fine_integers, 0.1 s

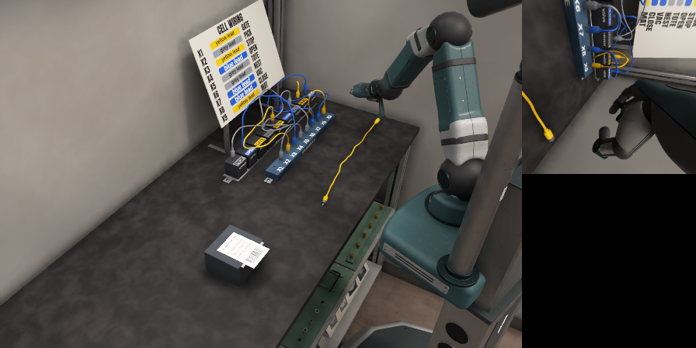R 590 -321 140, 22 -74 -64, 96 29 0, 16, tips 17 25 106, 17 69 108, 6 43 74. Base. Camera -303 957 1027, 59 -51 -63, -66 -76 0
59028,-32089,14029,14071,18906,-6625,1649,1713,2482,10621,1706,6943,10777,579,4320,7409,0,0,0

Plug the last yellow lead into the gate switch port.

59040,-35837,11449,14726,18640,-6791,1659,1759,2486,10624,1681,7005,10740,576,4354,7370,14,0,-2
